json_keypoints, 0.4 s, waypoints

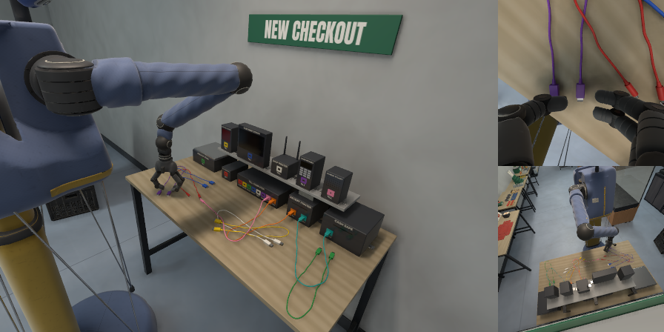R 474 17 37, 1 0 -100, 59 -81 1, 40, tips 0 -32 159, 15 31 160, -15 31 160. Base. Camera -145 -1050 787, 68 58 -45, 67 -74 6
{"arm": {"points": [473.1, 17.6, 157.0, 455.9, 41.7, 36.9, 491.6, -7.0, 37.2], "thumb": [0.0, -32.3, 158.6], "index": [15.2, 30.8, 159.8], "middle": [-15.2, 30.5, 159.9]}, "base": [0.0, 0.0, 0.000]}

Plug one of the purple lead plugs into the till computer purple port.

{"arm": {"points": [484.0, 24.6, 151.2, 468.6, 45.2, 31.2, 500.4, 4.1, 31.3], "thumb": [0.0, -26.3, 158.6], "index": [15.2, 25.3, 159.8], "middle": [-15.2, 25.0, 159.9]}, "base": [0.0, -0.1, 0.000]}
